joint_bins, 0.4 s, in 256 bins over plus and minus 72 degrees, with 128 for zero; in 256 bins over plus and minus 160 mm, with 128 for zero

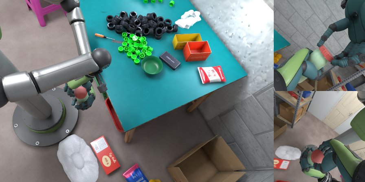R joints 83 -15 -100 49 103 -114 -160, 476 84 191, 0 0 -100, -69 -72 0, 45, tips 14 18 124, 22 78 125, 5 77 126, -12 71 122, -28 73 109. L joints 20 41 -58 90 3 26 122, 474 38 128, -9 -100 -1, -99 9 -5, 5, tips 15 -33 121, 21 -58 122, 5 -47 122, -12 -52 120, -27 -66 108. Camera 782 -126 953, -12 41 -91, 86 49 10

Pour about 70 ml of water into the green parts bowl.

128 128 128 128 128 128 128 80 128 128 128 128 128 128 128 128 128 128 128 128 128 128 128 128 128 128 127 128 129 128 0 128 128 128 128 128 128 128 128 128 128 128 128 128 128 128
